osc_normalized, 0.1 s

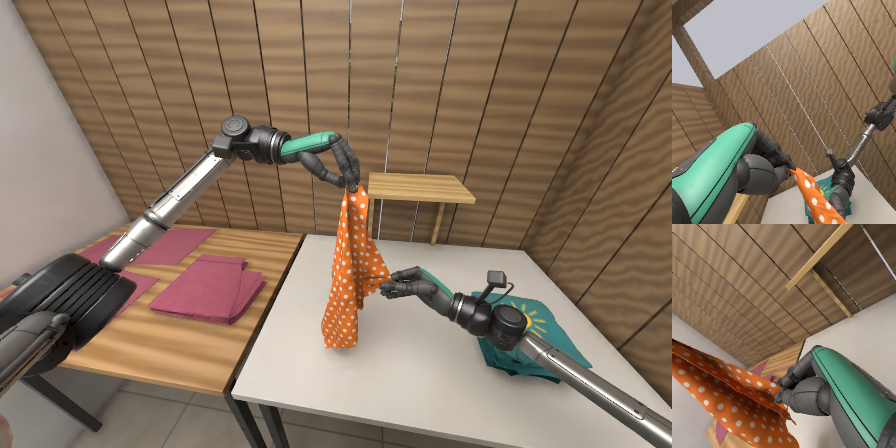R 494 -37 1024, -11 99 -10, 99 11 -1, 0, tips 14 45 125, 22 51 126, 5 50 127, -13 47 122, -28 49 109. L 492 45 1250, -12 -67 -73, -6 74 -67, 0, tips 13 -48 122, 22 -48 125, 4 -46 124, -13 -47 122, -28 -49 109. Base. Camera 118 14 1392, 85 13 -50, 15 -99 -1

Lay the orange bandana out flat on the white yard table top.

[0.000, -0.023, 0.016, -0.031, -0.008, 0.056, 1.00, 0.000, 0.000, 0.000, 0.000, 0.000, 0.000, 0.000, 0.000, 0.000, 0.000, 0.000, 0.000, 0.000, 0.000, 0.000, -0.001, 0.011, -0.003, 0.000, -0.004, 0.017, 1.00, 0.000, 0.000, 0.000, 0.000, 0.000, 0.000, 0.000, 0.000, 0.000, 0.000, 0.000, 0.000, 0.000, 0.000, 0.000, 0.000, 0.000, 0.000]
